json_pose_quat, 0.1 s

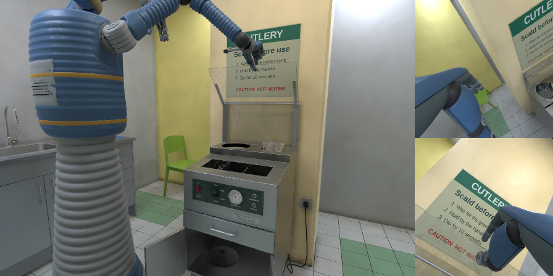R 755 -744 1398, 72 -5 -69, 69 0 72, 17, tips 26 46 198, 29 108 200, 9 70 120, -19 65 106. L 599 -45 1645, 0 0 -100, -100 0 0, 154, tips 26 17 196, 37 -167 198, 7 -168 200, -22 -169 194. Camera -804 -1235 1147, 87 48 -15, 48 -88 0
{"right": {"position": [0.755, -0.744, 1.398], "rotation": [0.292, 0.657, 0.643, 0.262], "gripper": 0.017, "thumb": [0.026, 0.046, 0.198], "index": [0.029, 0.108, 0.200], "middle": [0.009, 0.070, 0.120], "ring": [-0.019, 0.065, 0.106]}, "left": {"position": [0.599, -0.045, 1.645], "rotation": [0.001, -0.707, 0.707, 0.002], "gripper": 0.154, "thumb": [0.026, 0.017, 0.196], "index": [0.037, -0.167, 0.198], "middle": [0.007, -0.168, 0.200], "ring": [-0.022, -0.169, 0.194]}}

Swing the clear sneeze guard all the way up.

{"right": {"position": [0.803, -0.743, 1.441], "rotation": [0.289, 0.660, 0.647, 0.250], "gripper": 0.003, "thumb": [0.028, 0.059, 0.194]}, "left": {"position": [0.599, -0.044, 1.645], "rotation": [0.000, -0.707, 0.707, 0.001]}}
